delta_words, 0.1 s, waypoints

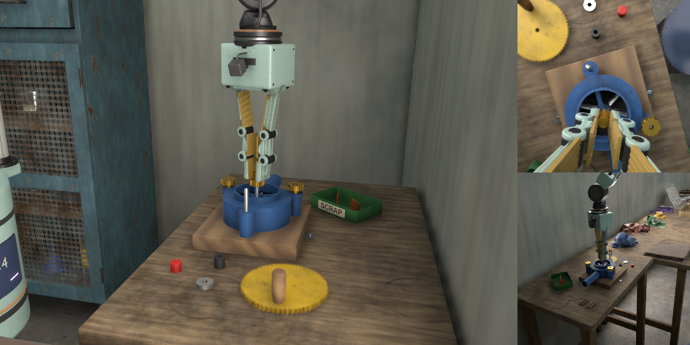R -2 268 889, 0 100 0, -79 0 61, 16. Base. Camera 407, 0 30 95, 100 -1 0

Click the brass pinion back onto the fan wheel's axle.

R down 4 tipaway 0 close 16 B500500500
